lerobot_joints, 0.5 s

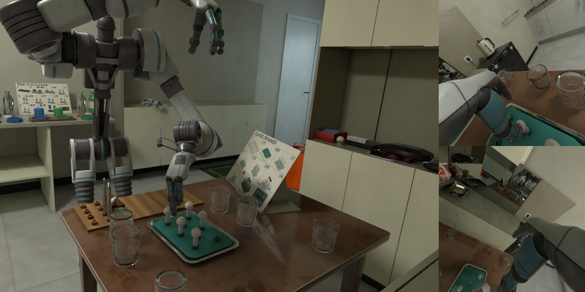R joints 107 13 -63 96 57 -109 70, 683 124 621, 0 0 -100, 100 0 0, 119, tips 21 -14 152, 30 130 154, 6 130 155. L joints 36 30 -35 113 30 -69 9, 646 73 134, 11 -1 -99, -83 55 -10, 43, tips 21 -14 153, 22 -101 155, 8 -54 93. Torso joints 537. Base. Camera 1494 -330 572, -81 53 -24, 53 85 7
{"right_j1.pos": 107.0, "right_j2.pos": 12.9, "right_j3.pos": -63.4, "right_j4.pos": 96.4, "right_j5.pos": 57.3, "right_j6.pos": -108.5, "right_j7.pos": 70.1, "right_grip.pos": 100, "right_thumb_x.pos": 21.3, "right_thumb_y.pos": -13.6, "right_thumb_z.pos": 151.9, "right_index_x.pos": 29.9, "right_index_y.pos": 129.6, "right_index_z.pos": 153.6, "right_middle_x.pos": 5.7, "right_middle_y.pos": 130.3, "right_middle_z.pos": 154.5, "left_j1.pos": 36.0, "left_j2.pos": 30.1, "left_j3.pos": -34.9, "left_j4.pos": 112.6, "left_j5.pos": 29.5, "left_j6.pos": -68.9, "left_j7.pos": 9.3, "left_grip.pos": 36, "left_thumb_x.pos": 21.5, "left_thumb_y.pos": -13.8, "left_thumb_z.pos": 153.4, "left_index_x.pos": 21.6, "left_index_y.pos": -100.6, "left_index_z.pos": 154.6, "left_middle_x.pos": 8.4, "left_middle_y.pos": -54.4, "left_middle_z.pos": 93.0, "t1.pos": 537.0, "forward.pos": 0.0, "left.pos": 0.0, "turn_left.pos": 0.0}

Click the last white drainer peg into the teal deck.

{"right_j1.pos": 107.0, "right_j2.pos": 12.9, "right_j3.pos": -63.4, "right_j4.pos": 96.4, "right_j5.pos": 57.2, "right_j6.pos": -108.5, "right_j7.pos": 70.1, "right_grip.pos": 100, "right_thumb_x.pos": 21.2, "right_thumb_y.pos": -13.5, "right_thumb_z.pos": 151.9, "right_index_x.pos": 30.0, "right_index_y.pos": 129.5, "right_index_z.pos": 153.6, "right_middle_x.pos": 5.7, "right_middle_y.pos": 130.2, "right_middle_z.pos": 154.5, "left_j1.pos": 20.6, "left_j2.pos": 20.6, "left_j3.pos": -40.1, "left_j4.pos": 128.7, "left_j5.pos": -10.7, "left_j6.pos": -82.1, "left_j7.pos": 32.4, "left_grip.pos": 17, "left_thumb_x.pos": 21.4, "left_thumb_y.pos": -31.4, "left_thumb_z.pos": 153.4, "left_index_x.pos": 22.6, "left_index_y.pos": -86.2, "left_index_z.pos": 154.7, "left_middle_x.pos": 8.2, "left_middle_y.pos": -54.8, "left_middle_z.pos": 93.6, "t1.pos": 537.0, "forward.pos": -0.1, "left.pos": -0.1, "turn_left.pos": 0.0}
